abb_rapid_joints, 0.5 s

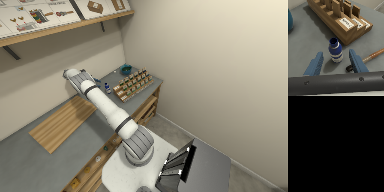R joints 6 68 48 -42 99 -46, 674 -214 977, -53 -61 -59, -74 67 -4, 56. Torso joints 547. Base. Camera -32 87 1574, 37 -53 -76, -82 -57 0
MoveAbsJ [6.1,67.6,47.8,-42.1,99.1,-46.2], vmax, fine, tool0;
g_MoveTo 56.0;
Set_torso [546.6];
Set_base [0.0,0.0,0.0];

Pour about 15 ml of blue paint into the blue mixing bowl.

MoveAbsJ [4.4,73.3,45.5,-47.6,99.9,-48.1], vmax, fine, tool0;
Set_base [0.0,-0.1,0.0];
